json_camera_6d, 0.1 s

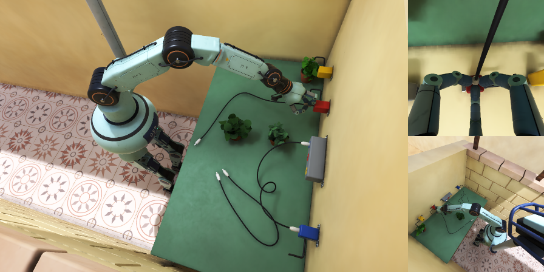R 442 -132 1024, 79 37 48, 48 -87 -11, 10, tips 0 -15 132, 11 8 132, -10 4 131. Base. Camera 1043, -15 -47 -87
{"arm": {"position": [0.442, -0.132, 1.024], "rotation": [-0.383, -0.315, 0.869, 0.475, -0.873, -0.107], "gripper": 0.010, "thumb": [0.000, -0.015, 0.132], "index": [0.011, 0.008, 0.132], "middle": [-0.010, 0.004, 0.131]}, "base": [0.000, 0.000, 0.000]}

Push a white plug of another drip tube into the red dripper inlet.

{"arm": {"position": [0.445, -0.131, 1.023], "rotation": [-0.382, -0.314, 0.869, 0.475, -0.874, -0.107], "gripper": 0.000, "thumb": [0.000, -0.009, 0.127], "index": [0.005, 0.001, 0.126], "middle": [-0.009, 0.004, 0.131]}, "base": [0.000, 0.000, 0.000]}
